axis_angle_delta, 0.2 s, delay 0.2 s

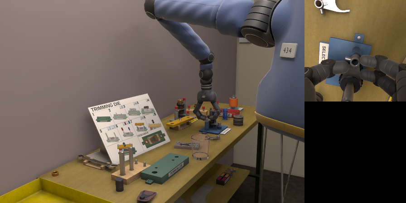R -108 -859 71, -4 2 -100, 66 -75 -4, 19, tips 0 -23 159, 15 17 160, -15 20 160. Base. Camera 872 623 573, -39 -90 -22, -92 40 -3

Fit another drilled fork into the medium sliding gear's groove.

position: 0.0 0.0 -0.1; gripper: 2.5; thumb: 0.0 -0.1 0.0; index: 0.0 0.5 0.0; middle: 0.0 0.3 0.0
